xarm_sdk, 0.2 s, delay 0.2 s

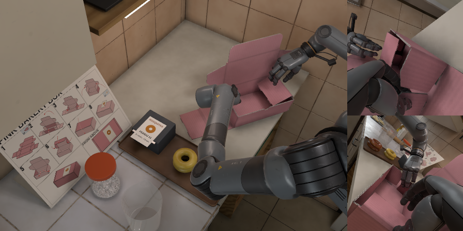R 540 -219 1005, 11 23 -97, 14 96 24, 40, tips 17 19 123, 26 75 124, 6 75 124, -13 40 66. L 588 -3 944, 49 -20 -85, 27 96 -7, 0, tips 16 -41 122, 24 -55 124, 6 -53 123, -14 -43 57. Base. Camera -93 639 1995, 54 -32 -78, -50 -86 1
right.set_servo_cartesian([540.3, -218.8, 1004.9, 165.9, 4.3, 170.7])
right.set_gripper_position(352)
right.move_thumb(16.7, 18.6, 123.4)
right.move_index(26.1, 75.0, 124.4)
right.move_middle(5.6, 74.6, 124.1)
right.move_ring(-13.1, 40.2, 66.4)
left.set_servo_cartesian([588.1, -3.4, 944.0, -175.0, 31.9, 167.0])
left.set_gripper_position(0)
left.move_thumb(15.7, -41.1, 122.1)
left.move_index(24.2, -54.9, 124.2)
left.move_middle(5.6, -53.1, 123.4)
left.move_ring(-13.6, -43.0, 56.7)
base.move(0.0, 0.0, 0.0)

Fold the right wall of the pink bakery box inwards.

right.set_servo_cartesian([530.3, -219.2, 1002.6, 166.9, 0.9, 163.6])
right.set_gripper_position(364)
right.move_thumb(16.4, 18.3, 123.4)
right.move_index(26.1, 76.0, 124.4)
right.move_middle(5.6, 75.6, 124.1)
right.move_ring(-13.3, 39.8, 66.5)
left.set_servo_cartesian([587.2, -1.7, 928.8, -175.4, 30.5, 166.6])
left.move_thumb(21.3, -67.7, 109.3)
left.move_index(23.1, -39.1, 117.1)
left.move_middle(5.6, -40.3, 117.0)
left.move_ring(-13.5, -43.0, 56.7)
